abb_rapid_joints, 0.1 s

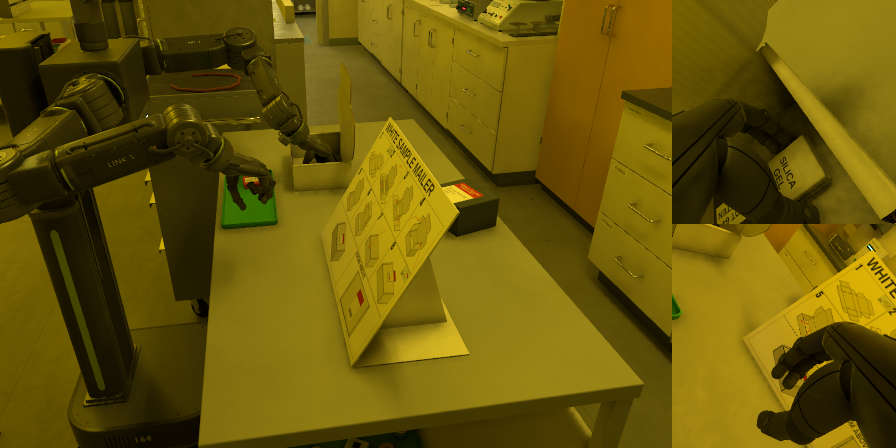R joints 109 110 -98 122 99 -61 -14, 381 -420 156, 8 3 -100, 90 42 9, 28, tips 12 19 104, 20 60 105, 5 59 105, -8 34 56, -18 33 50. L joints 94 14 -113 93 52 -63 93, 558 -21 16, 0 0 -100, -100 5 0, 55, tips 12 -5 105, 20 -73 105, 5 -73 105, -8 -34 55, -18 -33 50. Torso joints 694. Base. Camera 404 -1365 621, 12 86 -49, 99 -15 -2
T_ROB_R: MoveAbsJ [108.6,110.1,-97.6,122.1,99.0,-60.6,-14.1], vmax, fine, tool0;
T_ROB_R: g_MoveTo 28.4;
T_ROB_R: Set_thumb [12.4,18.6,104.4];
T_ROB_R: Set_index [20.0,60.0,105.0];
T_ROB_R: Set_middle [5.4,59.3,105.1];
T_ROB_R: Set_ring [-8.1,33.9,55.7];
T_ROB_R: Set_little [-18.1,32.7,49.9];
T_ROB_L: MoveAbsJ [94.0,13.5,-113.3,92.9,52.1,-63.0,92.7], vmax, fine, tool0;
T_ROB_L: g_MoveTo 55.3;
T_ROB_L: Set_thumb [12.4,-5.0,104.6];
T_ROB_L: Set_index [19.7,-73.1,105.3];
T_ROB_L: Set_middle [5.2,-72.7,105.0];
T_ROB_L: Set_ring [-7.9,-33.6,54.6];
T_ROB_L: Set_little [-17.9,-33.1,49.9];
Set_torso [693.9];
Set_base [0.0,0.0,0.0];

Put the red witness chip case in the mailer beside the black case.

T_ROB_R: MoveAbsJ [107.8,107.9,-98.6,125.4,100.9,-59.6,-16.5], vmax, fine, tool0;
T_ROB_R: g_MoveTo 46.6;
T_ROB_R: Set_thumb [12.4,7.7,104.4];
T_ROB_R: Set_index [20.1,71.0,105.0];
T_ROB_R: Set_middle [5.4,71.3,105.1];
T_ROB_R: Set_ring [-8.2,34.3,55.4];
T_ROB_R: Set_little [-17.6,32.8,49.1];
T_ROB_L: MoveAbsJ [98.0,15.1,-110.5,95.3,56.5,-65.7,89.9], vmax, fine, tool0;
T_ROB_L: g_MoveTo 55.7;
T_ROB_L: Set_thumb [12.5,-4.9,104.6];
T_ROB_L: Set_index [19.7,-73.0,105.3];
T_ROB_L: Set_middle [5.1,-73.2,105.0];
T_ROB_L: Set_ring [-7.9,-33.6,54.7];
T_ROB_L: Set_little [-17.8,-33.1,50.1];
Set_base [0.0,-0.1,0.0];
